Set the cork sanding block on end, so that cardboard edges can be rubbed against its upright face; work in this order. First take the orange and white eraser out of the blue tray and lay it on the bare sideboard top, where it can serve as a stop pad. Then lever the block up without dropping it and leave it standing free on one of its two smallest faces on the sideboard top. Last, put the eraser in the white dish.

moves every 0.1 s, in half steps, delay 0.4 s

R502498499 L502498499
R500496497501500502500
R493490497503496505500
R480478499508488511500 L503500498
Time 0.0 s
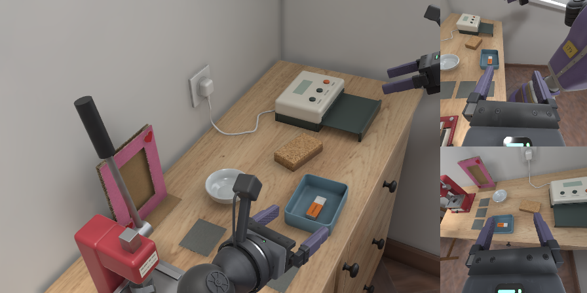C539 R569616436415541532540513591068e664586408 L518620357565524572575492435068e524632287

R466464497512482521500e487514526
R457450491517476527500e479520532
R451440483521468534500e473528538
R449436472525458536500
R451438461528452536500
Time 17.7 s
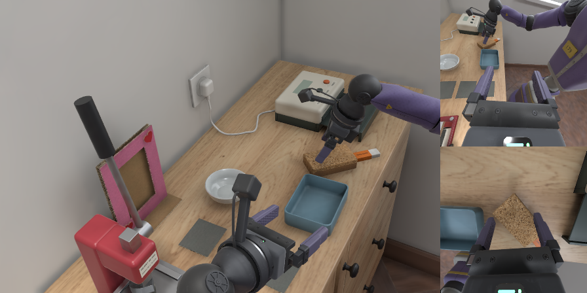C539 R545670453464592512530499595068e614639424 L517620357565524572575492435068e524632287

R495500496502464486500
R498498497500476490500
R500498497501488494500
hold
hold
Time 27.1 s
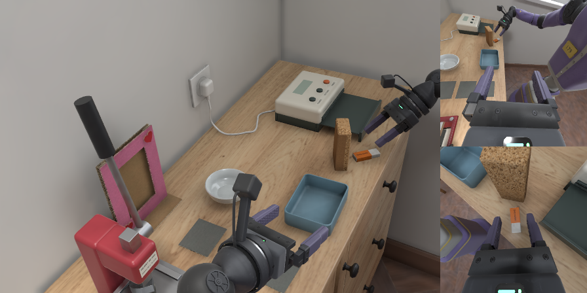C539 R575668459423561482478500598044e642637420 L518620357565524572575492435068e524632287

R488536494
R491540494501498502500
R495534493
R499524496502500499500
R500512497
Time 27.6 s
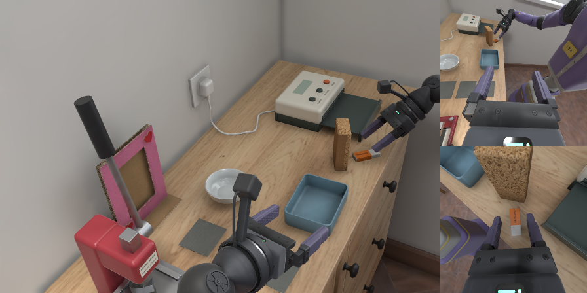C539 R573673459423561482478501598044e640639420 L518620357565524572575492435068e524632287

hold
hold
R503498498500500500473
hold
hold
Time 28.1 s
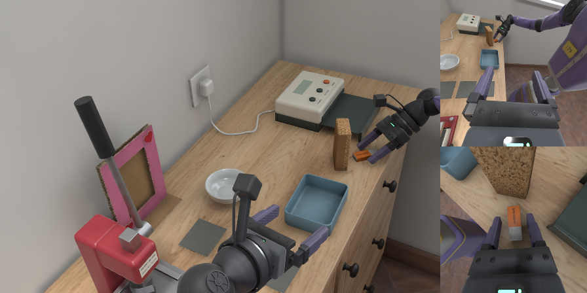C539 R571680458423561482477500597044e637642419 L518620357565524572575492435068e524632287

R500496497
hold
hold
hold
R500498497500500500494
hold
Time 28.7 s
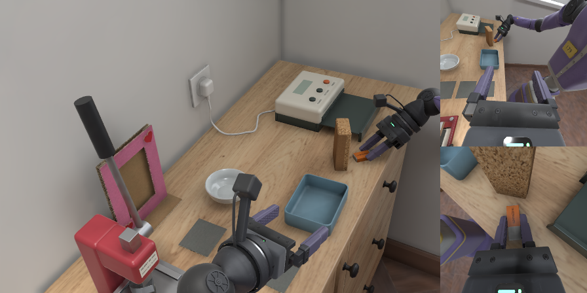C539 R572680458423561482477500597021e637642419 L518620357565524572575492435068e524632287

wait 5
R503498498
hold
hold
hold
R505478497500502500500
R508456494500504500500
R512438482500508500500e537484493
R509428464500512500500e550484484
R498442435500518497500e555490471
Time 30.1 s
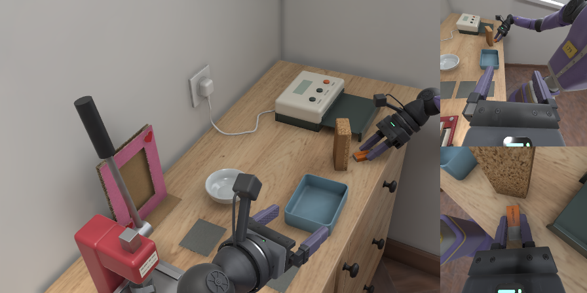C539 R572679458423561482478500597021e637642419 L518620357565524572575492435068e524632287

R484466411499524496500
R463482409500524497500
R441492417499522498500
R422498438498518501500e461518518
R408502460498514501500e427536525
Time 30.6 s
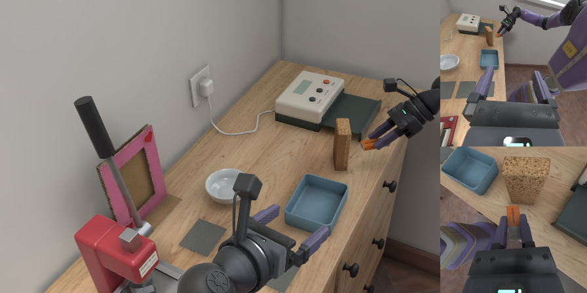C539 R573665448423563492490500600021e649638415 L518620357565524572575492435068e524632287

R399504478501512502500e402546520
R395502490501510502500e389546510
R393502497500506503500
R392504500501504504500
R392504503502506503500
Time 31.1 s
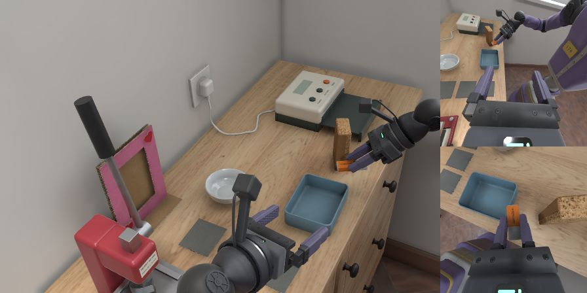C539 R553664432424564506508501600021e645642415 L518620357565524572575492435068e524632287

R393504504
R393504504501504502500
R395504503502506503500
R397502504502506503500
R406502502501504502500
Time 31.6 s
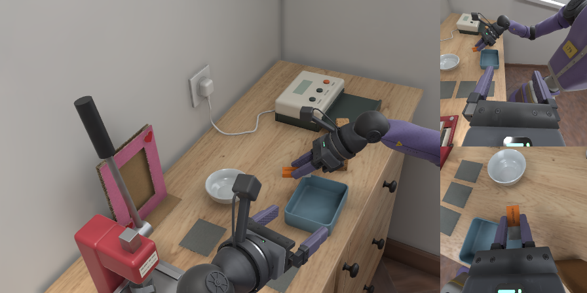C539 R523666432423563511514501599021e616650415 L517620357565524572576492435068e524632287

R428502502501502502500
R451500500503502500500
R477498499503502500500
hold
R504496499
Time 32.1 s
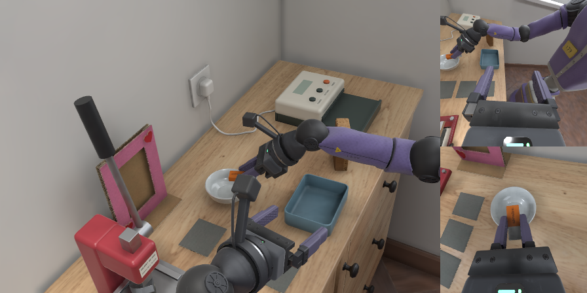C539 R495668434422561514518501598021e588644410 L517620356565524572575492435068e524632286

hold
hold
hold
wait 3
R507496500
hold
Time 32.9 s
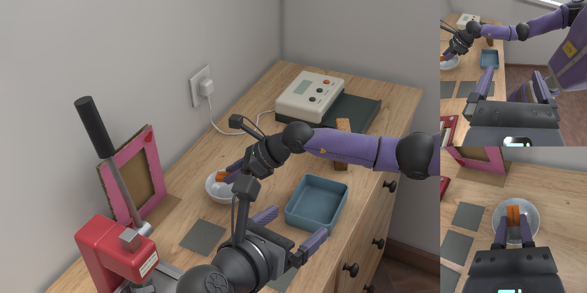C539 R490668434422561515519500598021e580639407 L517620356565524572575492435068e524632286

hold
R506498498
hold
R504500499
R502512499
R499522498
R498528501
R500528500
R503524498
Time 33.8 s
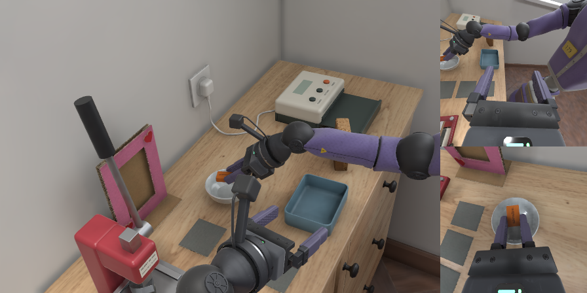C539 R490668434422561515519500598021e581639407 L517620356565524572575492435068e524632286

R506514498
R508506497
R508500497500500500510
hold
hold
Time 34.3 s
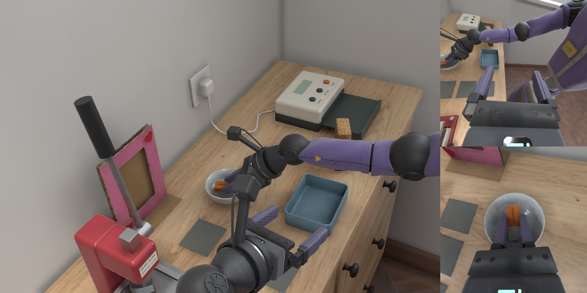C539 R488676435422561515519500598021e577637405 L517620356565524572575492435068e524632286

hold
hold
hold
hold
hold
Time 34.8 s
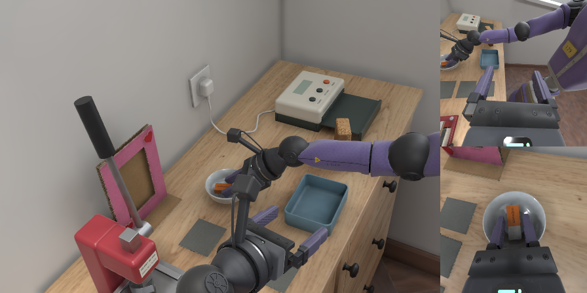C539 R488677435422561515519500598031e576637405 L517620356565524572575492435068e524632286

R508494497
R509494496
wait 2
R506496498
R506494498
R510482498
R515468497
R520452493
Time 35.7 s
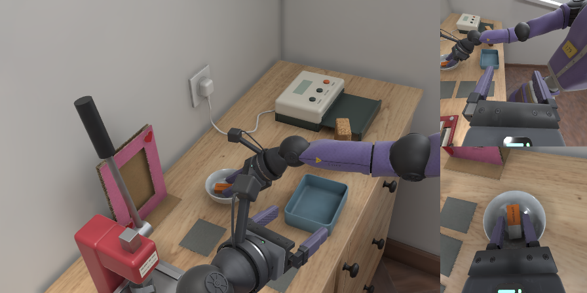C539 R489677434422561515519500598031e577637405 L517620356565524572575492435068e524632286

R527442493498500501537
R539432492500500503500
R549426490e537516518
R554430489501500504500
R552440490
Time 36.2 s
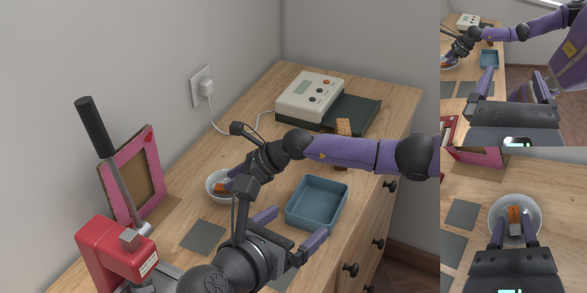C539 R491671434422561515519500598031e581640407 L517620356565524572575492435068e524632286

R541454493500498503500
R530468494
R517484496
hold
hold
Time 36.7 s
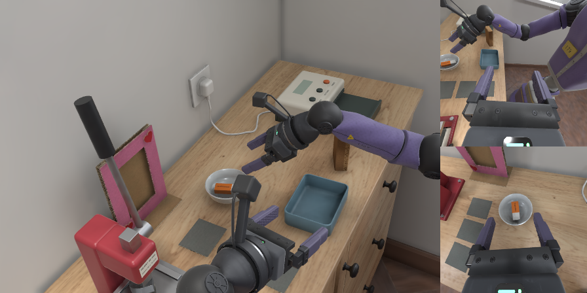C539 R503653432421559516520500598068e592644413 L517620356565524572575492435068e524632286

hold
hold
R501498502
R498500501
R500500500
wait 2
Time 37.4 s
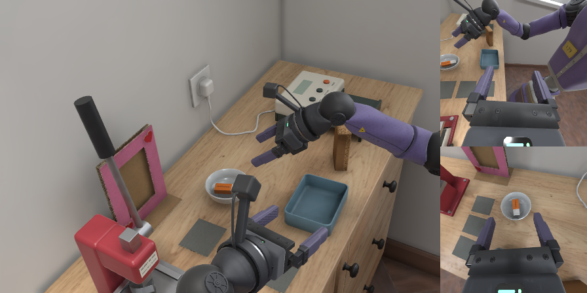C539 R506649431420558515519500598068e595644414 L517620356565524572575492435068e524632286

hold
hold
hold
hold
hold
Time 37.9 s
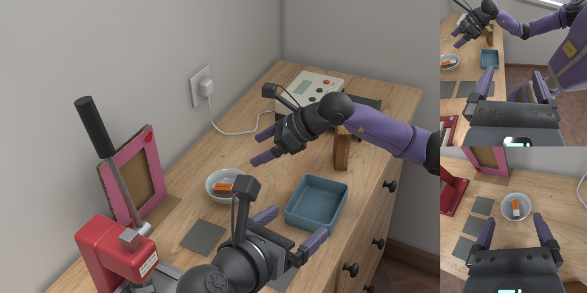C539 R506649431420558515519500598068e594644414 L517620356565524572575492435068e524632286

hold
hold
hold
hold
